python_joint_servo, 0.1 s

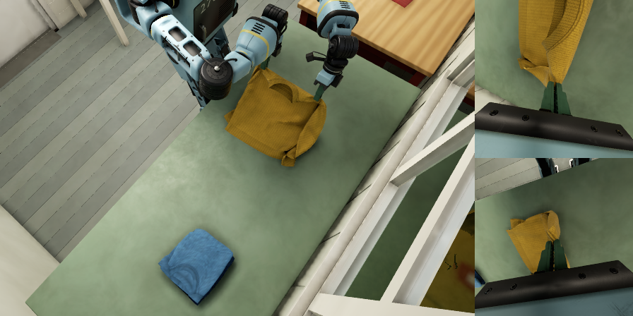R joints 93 16 -93 112 83 -97 97, 336 -43 176, -1 -17 -99, 1 99 -17, 4. L joints 91 2 -84 50 -87 73 -136, 576 -42 175, 0 -35 -94, 1 94 -35, 3. Torso joints 503. Base. Camera 749 -710 1180, -24 28 -93, 80 60 -3
right.servo_j([1.627, 0.281, -1.629, 1.951, 1.442, -1.699, 1.690])
right.gripper.move(0.004)
left.servo_j([1.587, 0.043, -1.469, 0.872, -1.511, 1.268, -2.370])
left.gripper.move(0.003)
torso.move(0.503)
base.move(0.000, 0.000, 0.000)

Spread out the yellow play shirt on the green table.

right.servo_j([1.602, 0.233, -1.646, 1.902, 1.414, -1.683, 1.694])
right.gripper.move(0.001)
left.servo_j([1.559, 0.093, -1.470, 0.914, -1.516, 1.243, -2.385])
left.gripper.move(0.002)
